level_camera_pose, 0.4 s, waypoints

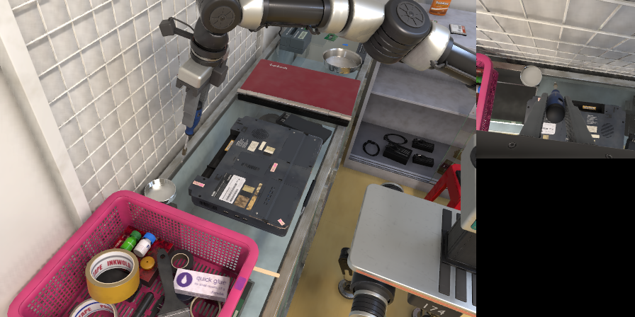R -87 513 670, -22 97 13, 41 -3 91, 31. Camera 724, 2 69 72, 100 -3 0
R478628417478597513541497591031

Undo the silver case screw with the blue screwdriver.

R470632399463592514535500594000
